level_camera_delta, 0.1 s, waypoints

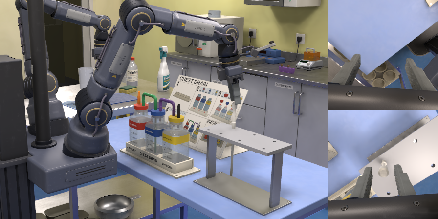R 245 380 1549, 20 98 3, 15 0 -99, 36. L -266 392 2038, 0 100 -1, -12 -1 -99, 74. Base. Camera 1534, 0 26 97, 100 -1 0

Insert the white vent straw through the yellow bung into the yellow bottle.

R499522500500500500500 L500500500 B500500500
